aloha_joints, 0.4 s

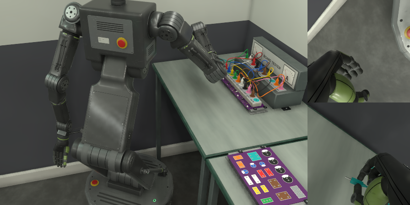R joints 22 37 -24 112 29 -88 9, 465 -261 868, -8 -25 -97, 94 30 -15, 1, tips 18 35 106, 18 57 108, 6 45 62, -10 43 56, -22 42 51. L joints -33 11 -1 43 9 -29 37, -161 304 439, -69 -32 -65, -40 -58 71, 36, tips 15 -21 124, 21 -72 126, 4 -73 125, -12 -73 122, -27 -75 109. Torso joints 447. Base. Camera -1161 -594 1668, 78 29 -55, 35 -94 -1
[-0.575, 0.188, -0.025, 0.755, 0.165, -0.500, 0.650, 0.38, 0.015, -0.021, 0.124, 0.021, -0.072, 0.126, 0.004, -0.073, 0.125, -0.012, -0.073, 0.122, -0.027, -0.075, 0.109, 0.387, 0.648, -0.415, 1.961, 0.502, -1.537, 0.153, 0.01, 0.018, 0.035, 0.106, 0.018, 0.057, 0.108, 0.006, 0.045, 0.062, -0.010, 0.043, 0.056, -0.022, 0.042, 0.051, 0.447, 0.000, 0.000, 0.000]

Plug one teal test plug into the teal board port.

[-0.575, 0.188, -0.025, 0.755, 0.165, -0.499, 0.650, 0.38, 0.015, -0.021, 0.125, 0.021, -0.072, 0.126, 0.004, -0.073, 0.125, -0.012, -0.073, 0.122, -0.027, -0.076, 0.110, 0.416, 0.570, -0.576, 2.095, 0.248, -1.759, 0.299, 0.00, 0.018, 0.045, 0.101, 0.020, 0.046, 0.102, 0.006, 0.045, 0.062, -0.010, 0.043, 0.056, -0.021, 0.041, 0.051, 0.447, 0.000, 0.000, 0.000]
